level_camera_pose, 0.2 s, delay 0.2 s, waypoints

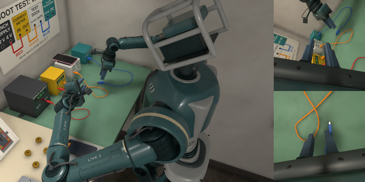R -126 880 1129, -27 96 -3, -20 -3 98, 26. L -193 758 902, 16 21 96, 28 93 -25, 26. Base. Camera 970, 5 65 75, 100 -8 0
R469720532473596497480497598026 L452689475516521596528593475026 B500500500

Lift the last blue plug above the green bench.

R469728541459591495487499599026 L452690476516522596529592474026
